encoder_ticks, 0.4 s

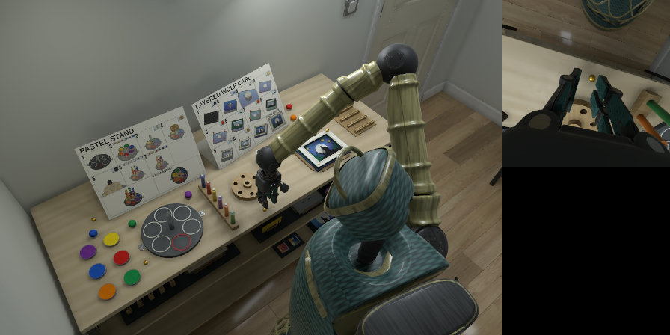R joints 133 14 49 126 -63 -48 74, 517 38 61, 0 -1 -100, -21 98 -1, 29. Torso joints 542. Base. Camera -258 438 1257, 60 -26 -76, -39 -92 0
3565,2211,2609,3484,1326,1499,2885,29,542,0,0,2048

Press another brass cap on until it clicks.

3553,2187,2610,3484,1315,1521,2911,29,542,0,0,2048
